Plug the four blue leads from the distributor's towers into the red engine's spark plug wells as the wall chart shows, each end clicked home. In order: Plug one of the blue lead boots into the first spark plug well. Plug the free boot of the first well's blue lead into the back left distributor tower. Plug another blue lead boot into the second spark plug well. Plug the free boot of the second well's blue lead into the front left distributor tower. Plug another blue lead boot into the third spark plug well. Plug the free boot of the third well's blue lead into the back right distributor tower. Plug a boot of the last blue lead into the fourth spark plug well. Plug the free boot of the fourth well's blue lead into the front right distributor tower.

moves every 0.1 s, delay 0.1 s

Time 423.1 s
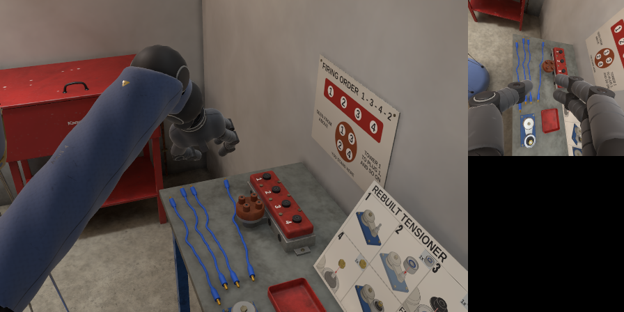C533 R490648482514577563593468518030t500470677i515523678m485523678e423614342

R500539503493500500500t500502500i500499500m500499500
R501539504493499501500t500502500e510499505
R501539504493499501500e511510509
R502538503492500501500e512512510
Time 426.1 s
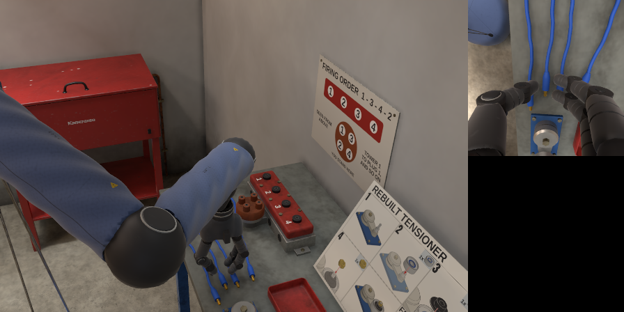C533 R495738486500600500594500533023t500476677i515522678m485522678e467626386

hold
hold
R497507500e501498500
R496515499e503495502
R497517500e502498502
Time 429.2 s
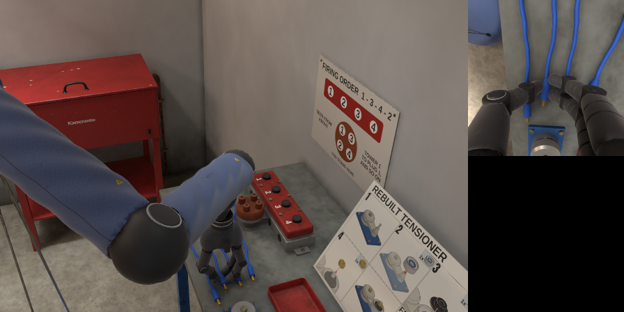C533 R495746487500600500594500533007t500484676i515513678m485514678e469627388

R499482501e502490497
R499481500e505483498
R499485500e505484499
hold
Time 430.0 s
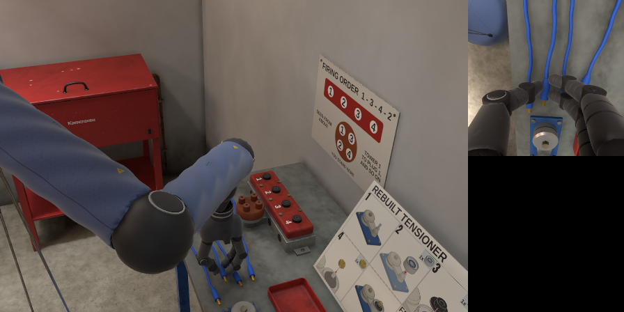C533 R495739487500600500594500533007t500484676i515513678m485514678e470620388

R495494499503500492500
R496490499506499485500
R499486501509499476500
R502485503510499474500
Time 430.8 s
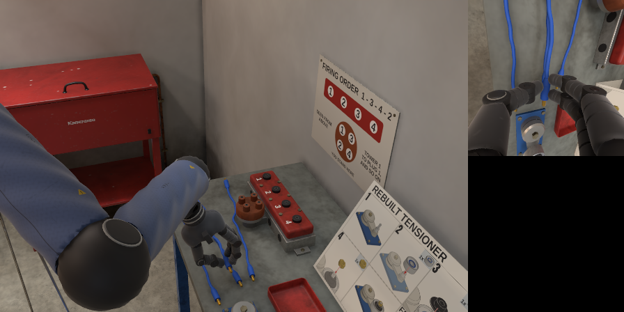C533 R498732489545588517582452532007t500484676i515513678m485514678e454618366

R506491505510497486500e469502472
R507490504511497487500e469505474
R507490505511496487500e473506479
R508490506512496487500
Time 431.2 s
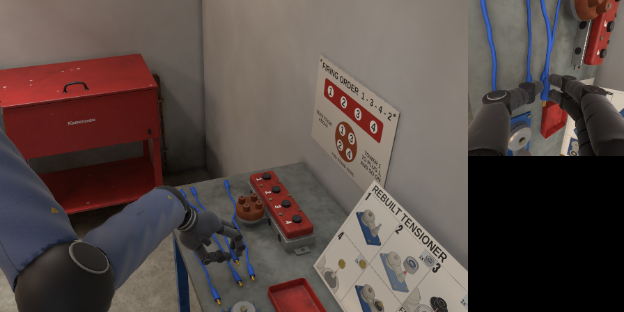C533 R502728491559575529570434527007t500484676i515513678m485514678e443620357

R510491509515496486500
R513489513519495485500
R514487516521494484500
R517485522526494484500
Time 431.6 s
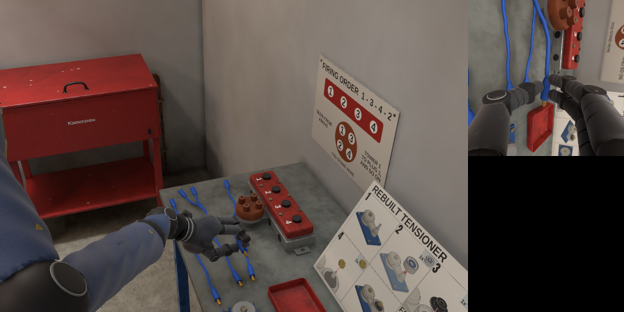C533 R507724496569554548555418515007t500484676i515513678m485514678e438625355

R520485529531494485500
R520484537534495488500
R520484544536497493500
R519486550535497500500e509552541
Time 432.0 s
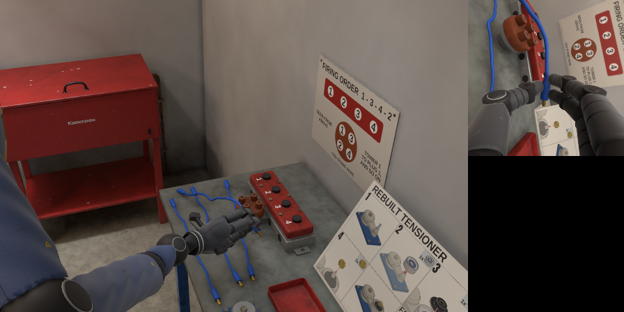C533 R516717509571516569540411479007t500484676i515513678m485514678e439643365

R519487555533497506500e511548546
R517491558531498511500
R513496560530500514500
R510498561527504516500e498553558
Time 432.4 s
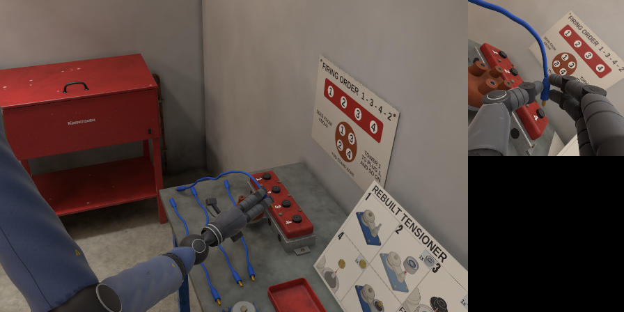C533 R525712533569489572550435443007t500484676i515513678m485515678e442665386

R507499561524506519500e496549559
R503500563521509522500e494546561
R500502561517511523500e491542561
R497503557512511522500e491536559
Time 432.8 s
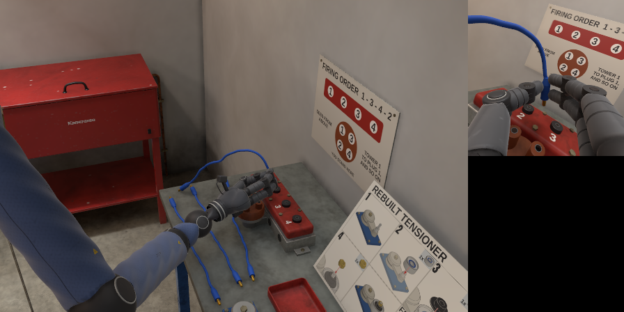C533 R529713558579487560556474421007t500484676i515513678m485515678e440684411

R495504553507511520500e491530557
R495504540503509512500e493522547
R495502527500506505500
R497501513
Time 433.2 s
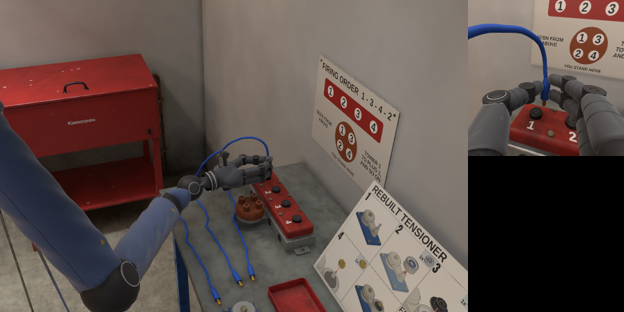C533 R528715576587499549549494413007t500484676i515513678m485515678e438693428

R498499505
hold
R498498501
hold
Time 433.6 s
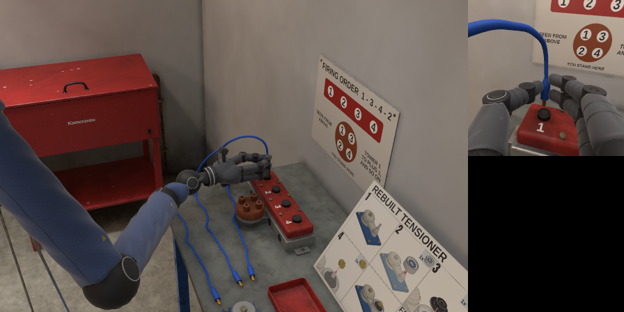C533 R528716579588501547547494412007t500484676i515513678m485515678e437695433

hold
R499504499500501501500
R500509497500501502500
R499510498
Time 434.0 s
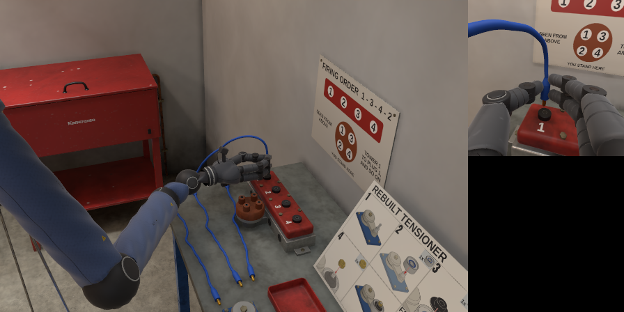C533 R528717579588502547547495412007t500484676i515513678m485515678e436695433

R499508500
R498507501
R498506500
hold
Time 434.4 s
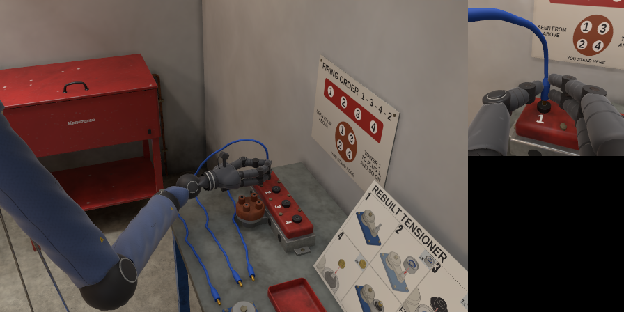C533 R528721579589502546546495412007t500484676i515513678m485515678e435696433

hold
hold
hold
hold
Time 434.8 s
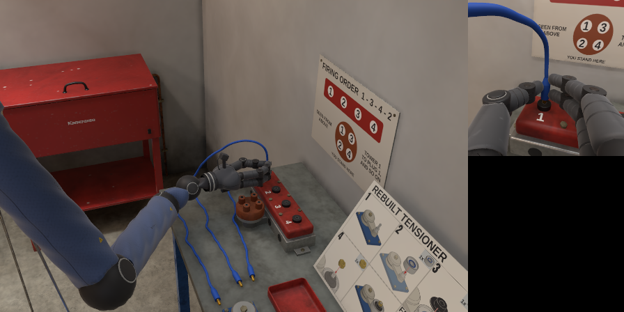C533 R528721579589502546546495412007t500484676i515513678m485515678e435696434

Rt500512495i500491497m500489496
Rt500505497i500497498m500495497
Rt500498500i500504500m500502499
Rt500495501i500507501m500505500
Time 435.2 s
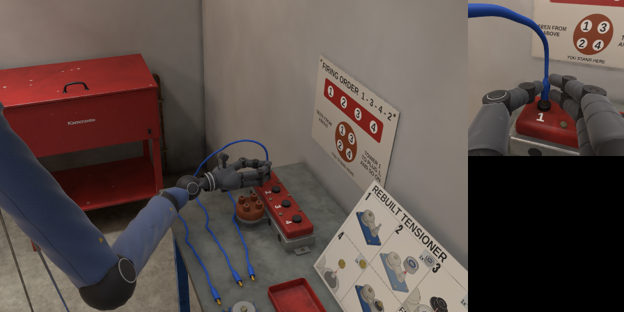C533 R528721579589502546546495412007t500484676i515513678m485515678e435696434

Rt500495501i500507501
hold
R500498501499500503500i500501500e506495497
R501496501499500508500e508492494
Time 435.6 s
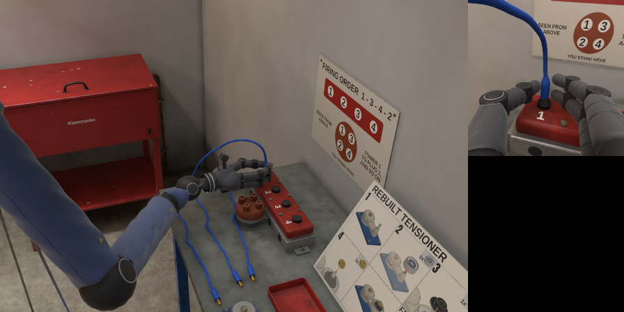C533 R528722579589502546546495412018t500479677i515520678m485519678e435696433

R501494501498500510500t500506500i500494500m500495500e508492492
R500495501498500509500e507493493
R500495501499500507500t500501500i500494500m500495500
Ri500494499m500499499
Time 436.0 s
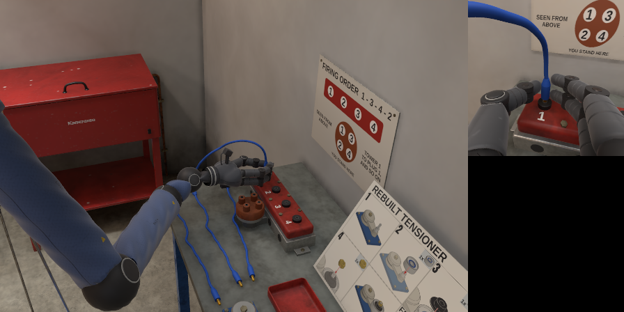C533 R529721579587515546547500412012t500482677i515516678m485517679e438693431

Rt500503499i500499499m500498499
R499499500t500512496i500495498m500494498
Rt500519493i500491496m500488496
Rt500522491i500486494m500484494
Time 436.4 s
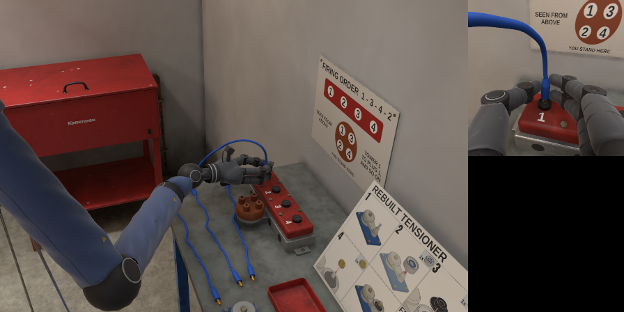C533 R529721579587517546547500412010t500483677i515514678m485517678e438693430

Rt500520491
Ri500485494
hold
hold
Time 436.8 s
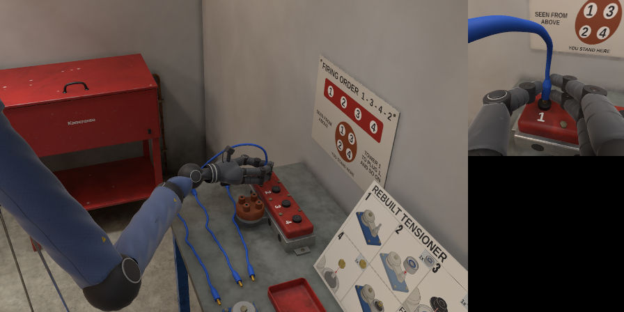C533 R529721579587517546547500412008t500484676i515514678m485516678e438693430

hold
hold
R498502501500500497500
R497506500500500494500
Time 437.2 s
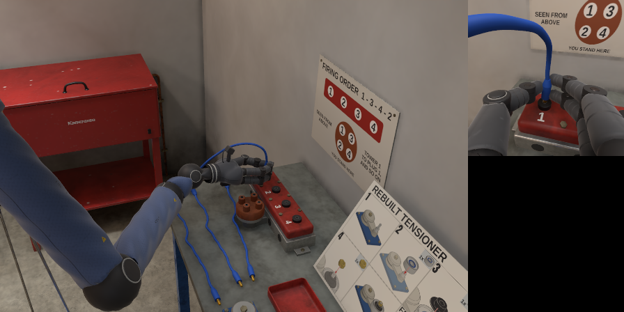C533 R529721579587516546547500412008t500484676i515514678m485516678e438693431

R497509500501500493500
R497512500501500492500
R497513500501500493500
R498514500500500494500
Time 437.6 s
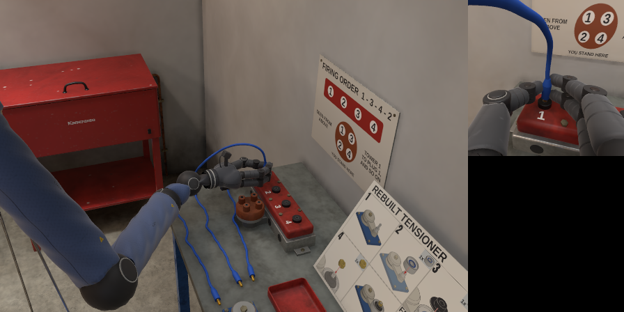C533 R528722579588506546547497412008t500485676i515514678m485516678e435696434

R498514500
hold
hold
hold
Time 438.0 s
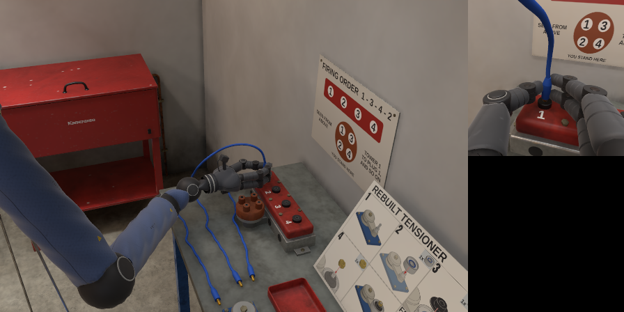C533 R528723579589501546546495412008t500485676i515515678m485516678e435696435

R499508500497500504500
R501504501495500508500
R502500502495499510500e511490491
R502497503495499510500
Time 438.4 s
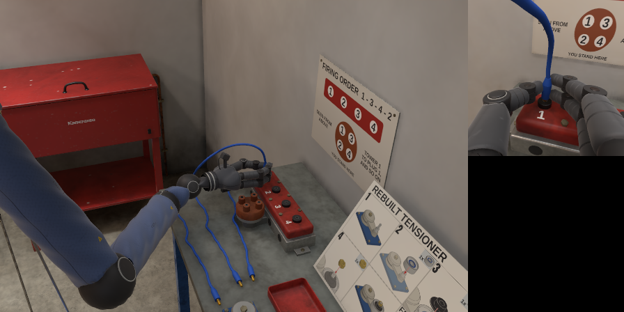C533 R529723579588509546547495412008t500485676i515515678m485516678e437694432

R501498502496500507500
R499502501498500503500
R499507501
R499511501
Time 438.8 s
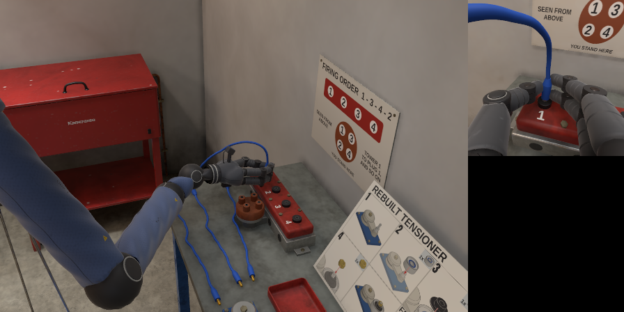C533 R530723580587519546547496412008t500485676i515515678m485516678e439693432

R499513501
R499513501
hold
R499511501
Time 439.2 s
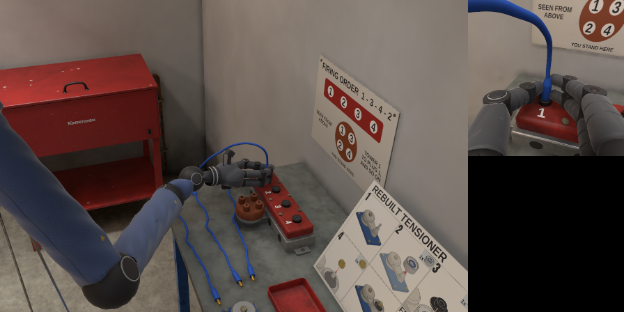C533 R530725580587518546547495412008t500485676i515515678m485516678e438694432

hold
hold
R498504501e503498497
R498497501t500518492
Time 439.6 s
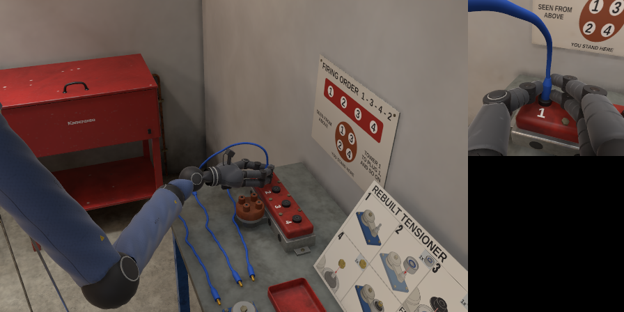C533 R530725580587518546547495412008t500485676i515515679m485516678e438694432

R499496501t500513494i500489495m500488495
Rt500502498i500498498m500497498
Rt500495501i500504500m500502500
Rt500494501i500505500m500503500
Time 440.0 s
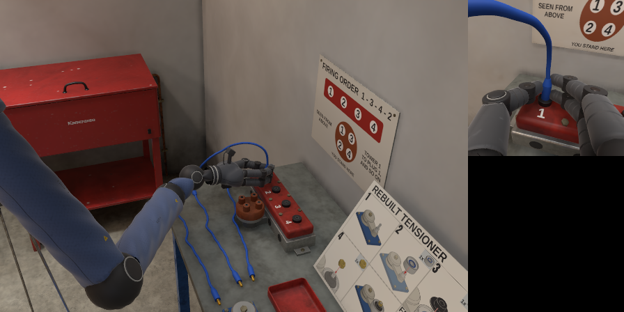C533 R530724580587519546547495412011t500483676i515516678m485518678e439693432

Rt500494501i500505500m500503500
R497498500t500495500i500505500m500504500
R489496495t500496500i500505500m500504500
R480493490i500503500
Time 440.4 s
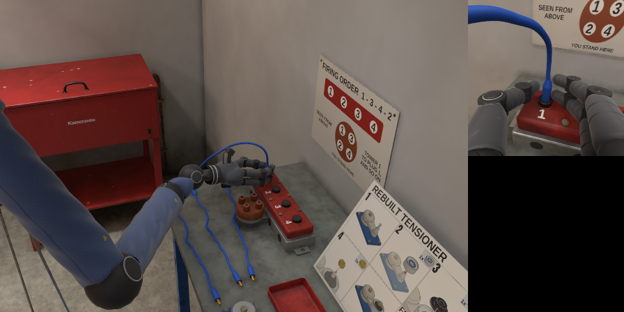C533 R528723579587519546547495412023t500477677i515522678m485522678e438693430

R469489483e493498479
R461486477500499500500t500496500i500503500m500504500e492496471
R455488470499498501500i500503500e488494461
R453491464498497502500e487491455
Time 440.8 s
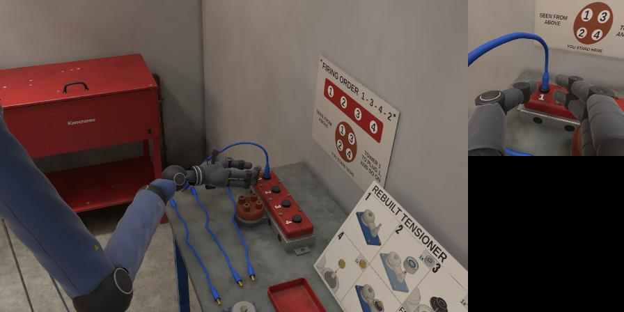C533 R513719569586520547549495413030t500473677i515525678m485525678e433692418

R454492459497496501500e487486449
R457493456497495501500e488482447
R464498451498495501500e490474442
R473503445498496501500e493465439
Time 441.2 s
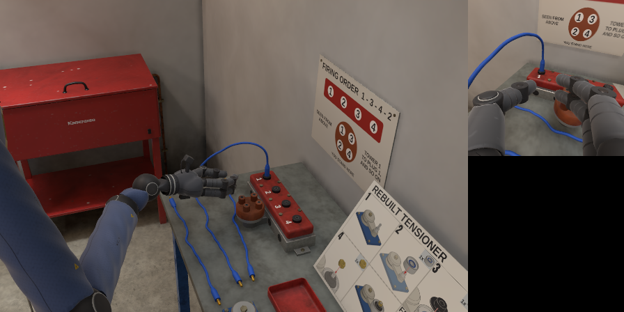C533 R495717550582525552555493417032t500472677i515526678m485527678e428685396

R485507441498496501500e496457439
R495510439498496501500e498451441
R503513439498497501500e499449446
R509513439498497501500e500447452
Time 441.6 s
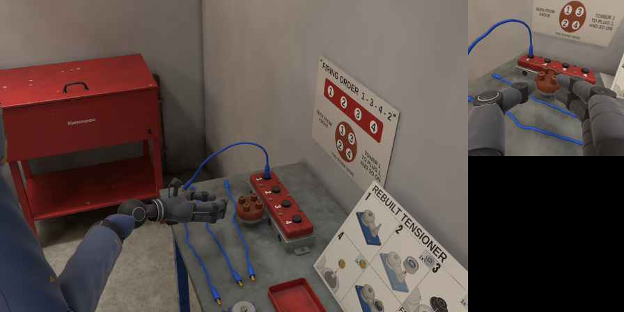C533 R491721524579528555559492420032t500472677i515526678m485527678e426666372

R512515440498497501500e500448458
R513515441499498501500e500450463
R513515442499498501500
R512515442498497501500
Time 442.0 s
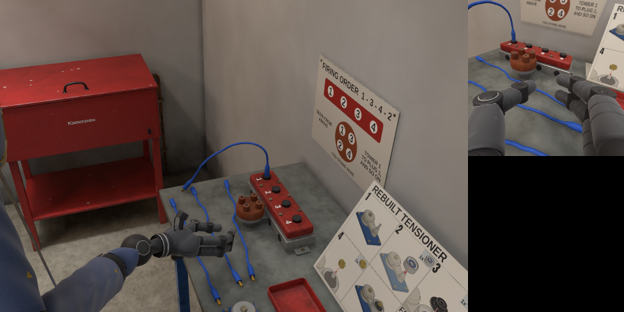C533 R497728499576530558562492422032t500472677i515526678m485527678e425646356

R512514444
R511512450498498501500
R508508463
R504505476499499500500
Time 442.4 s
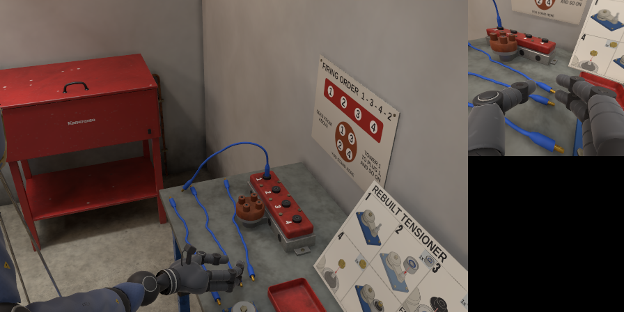C533 R502734478574532559565491424032t500472677i515526678m485527678e423632348

R501502490
R500499497
hold
R499499501
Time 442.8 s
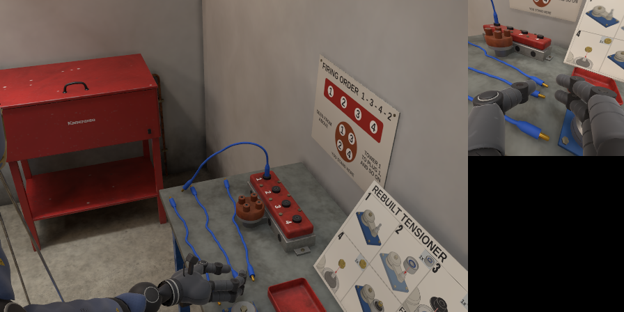C533 R502735475574532560565490425032t500472677i515526678m485527678e423630347

R499499501
hold
R499498500499499500500
R501498499499496500500
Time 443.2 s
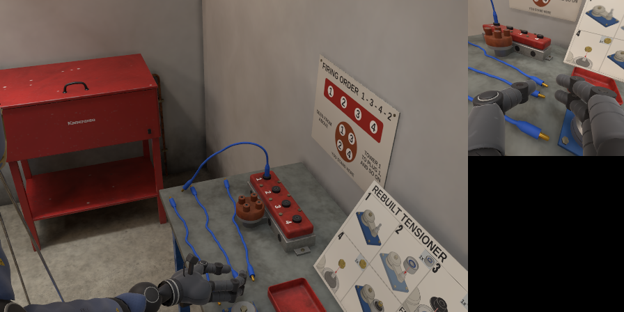C533 R502735475573533560566490425032t500472677i515526678m485527678e423630347

R503498497498492499500
R503498496498490499500
R502498496498490500500
R502498497498492500500
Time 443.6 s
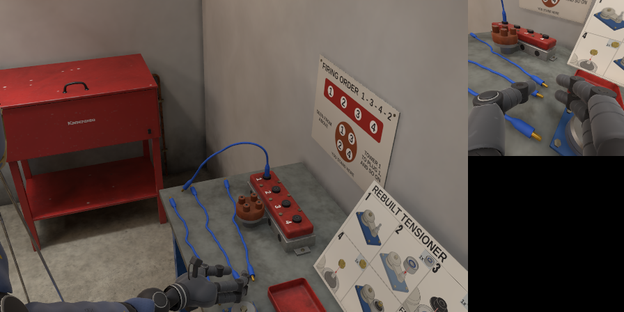C533 R504735473565534568574487434032t500472677i515526678m485527678e424624345

R501497499499494500500
hold
R499498500
hold
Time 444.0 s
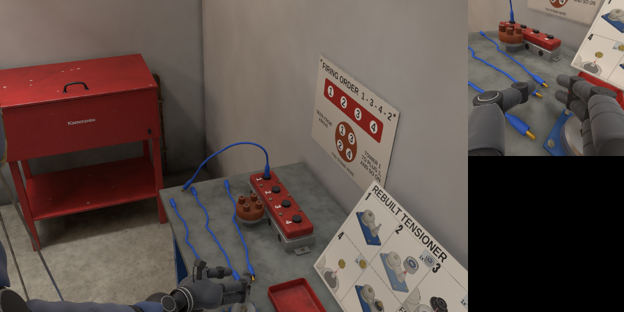C533 R504734473562534571578487438032t500472677i515526678m485527678e425622345

hold
R499498500498499499500
R499498500497499499500
R499498500498499500500
R499498501
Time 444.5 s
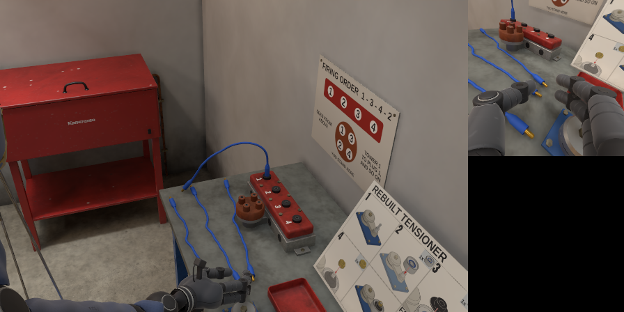C533 R504734473561536571578485440032t500472677i515526678m485527678e425621345

hold
hold
R500497500498497499500
R502497499497493499500
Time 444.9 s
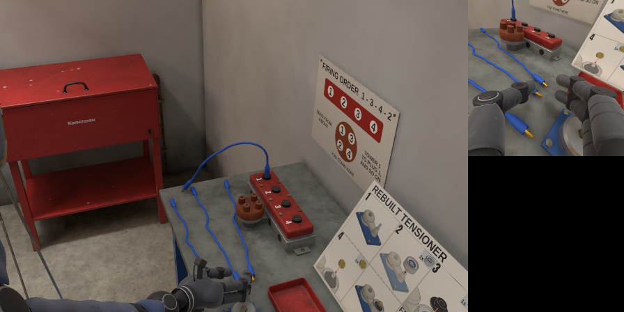C533 R504734473560536571579484441032t500472677i515526678m485527678e425620344

R504497498496490499500
R505497498496489499500
R504496497496490500500
R502496498497492500500
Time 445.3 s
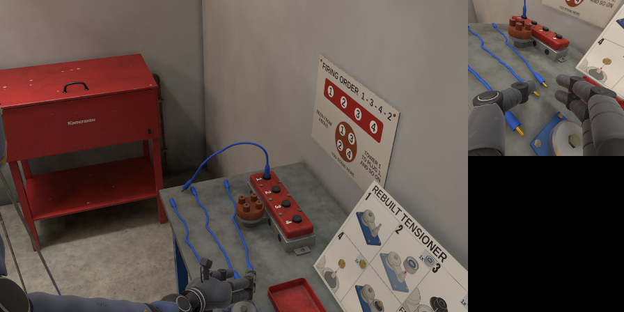C533 R506733472550540577587480455032t500472677i515526678m485527678e426616344

hold
hold
hold
R494498508499502501500
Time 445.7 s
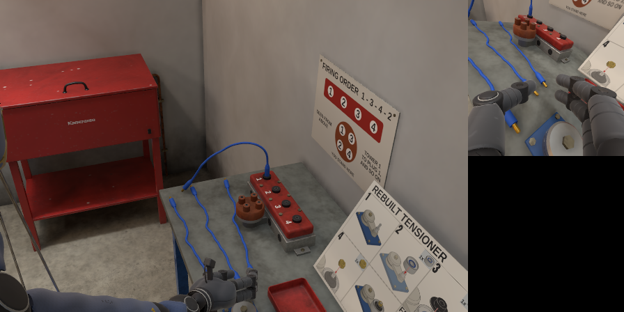C533 R507733472547541578588479458032t500472677i515526678m485527678e426614344

R488498518499504502500
R481498530499507503500e504512506
R476498539499509505500e505517508
R472497547498511506500e505524511
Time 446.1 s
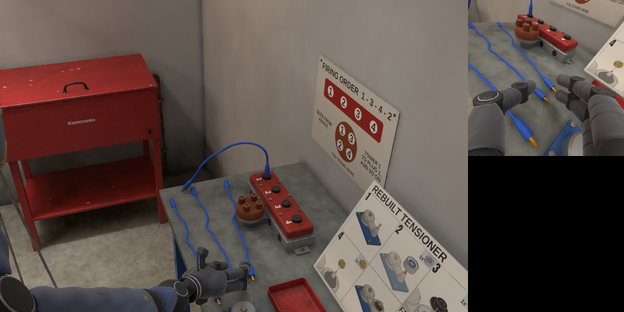C533 R500733483552544573585483450032t500472677i515526678m485527678e428619346

R468497551498512507500e504533515
R467496552499513507500e504540519
R467497552500512506500e504545523
R467497552500512506500e504550529
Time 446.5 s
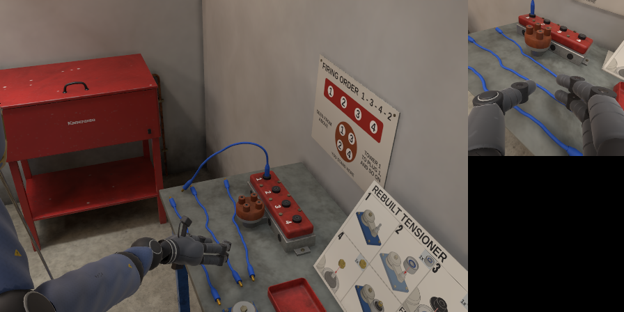C533 R489732502558550564577490437032t500472677i515526678m485527678e429631351

R468497553500512507500
R469497553500512507500
R470497552500512507500
R472497551501511508500e496556547
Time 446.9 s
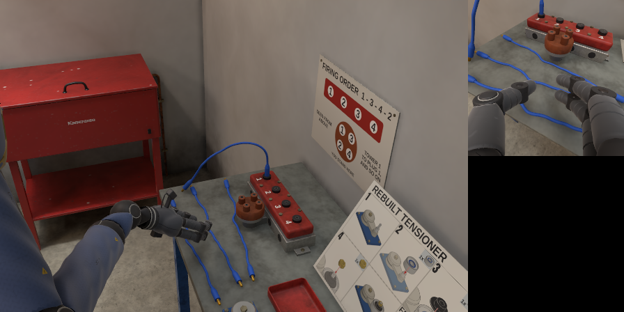C533 R475732527563558552564499423032t500472677i515526678m485527678e429662371

R475496551501511508500e497553551
R478497552502511509500e495552556
R479497553502510510500e494548559
R481496555503510511500e494544562
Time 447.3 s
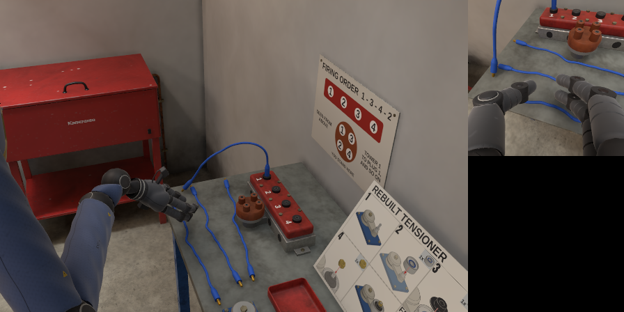C533 R465732549562565544551510415032t500472677i515526678m485527678e427684395

R483495557504510512500e492539561
R485496554505509511500e486534554
R488496547504507510500e477531544
R490497535503505508500
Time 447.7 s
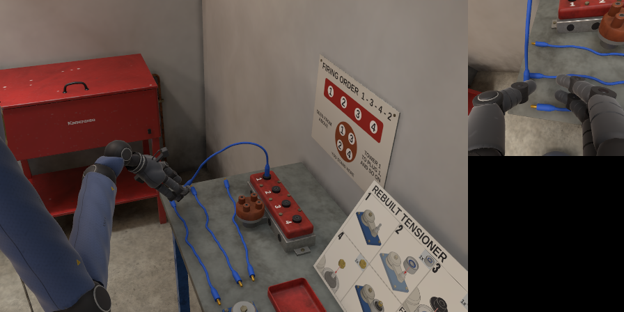C533 R460731572555572542537524410032t500472677i515526678m485527678e423699419

R492497523503503505500
R495498513502502503500
R497498505
hold
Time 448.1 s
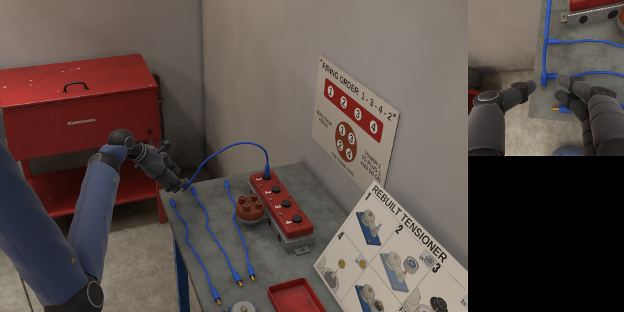C533 R458730578553574541532528409032t500472677i515526678m485527678e418704426

hold
hold
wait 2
R497498501
hold
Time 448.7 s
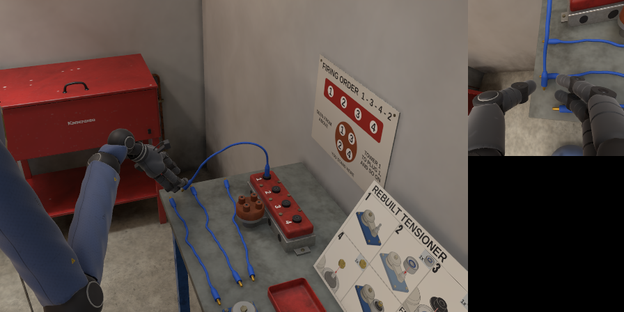C533 R458730578553574542532528410032t500472677i515526678m485527678e418704426

hold
R499500502
R502506506
R506513510
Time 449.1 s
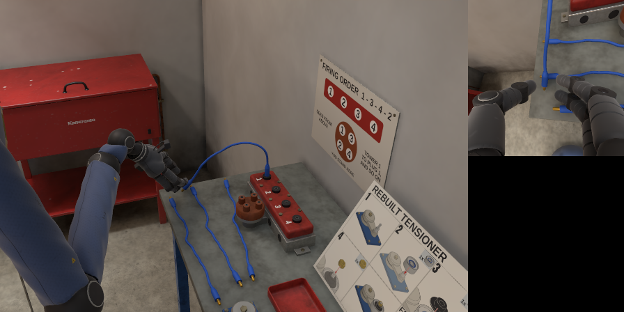C533 R459731579553574542532528410032t500472677i515526678m485527678e418704427

R509518512e473514506
R510518512t500504500i500495500m500496500
R510515510501500499500t500505500m500495500
R508511508t500505500i500494500m500495500
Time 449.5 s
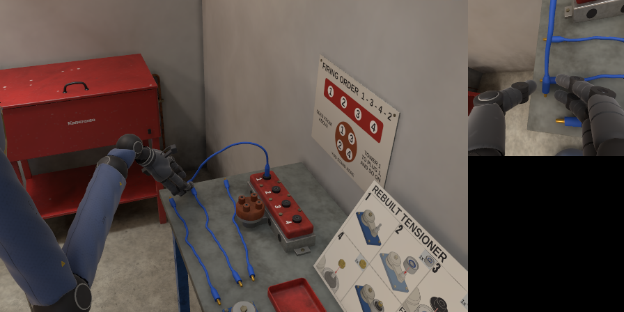C533 R464739584553574542532528410026t500475677i515523678m485524678e409710431

R503506504t500505500i500494500m500495500
Rt500505500i500494500m500495500
Rt500505500i500494500m500495500
Rt500505500i500494500m500495500
